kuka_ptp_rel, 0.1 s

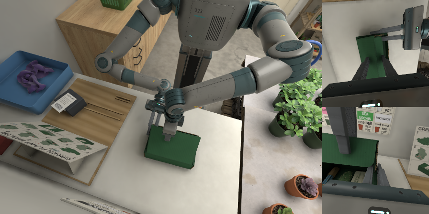R joints 46 38 -91 123 -28 -87 94, 619 -156 115, 96 -3 -29, -3 -100 -2, 15. L joints 104 1 -119 80 110 -66 -19, 625 -70 183, 1 0 -100, -100 0 -1, 47. Torso joints 808. Base. Camera 923 -77 875, -52 -7 -85, -22 97 5

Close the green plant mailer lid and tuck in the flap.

R: GRIP(26.3)
L: PTP_REL {A1 -0.04, A2 -0.04, A3 0.10, A4 -0.17, A5 0.15, A6 -0.22, A7 -0.29}
L: GRIP(44.5)
